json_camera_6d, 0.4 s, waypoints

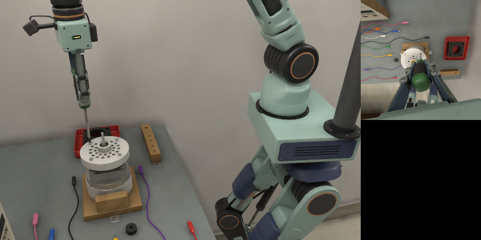R -237 -61 786, 0 87 50, -45 -44 77, 26. Base. Camera 642, 0 -86 -51
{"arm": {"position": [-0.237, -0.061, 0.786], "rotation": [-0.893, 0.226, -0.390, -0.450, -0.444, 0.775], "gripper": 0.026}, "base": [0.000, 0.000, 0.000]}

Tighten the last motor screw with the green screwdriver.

{"arm": {"position": [-0.239, -0.062, 0.786], "rotation": [-0.200, 0.485, -0.851, -0.980, -0.097, 0.175], "gripper": 0.000}, "base": [0.000, 0.000, 0.000]}
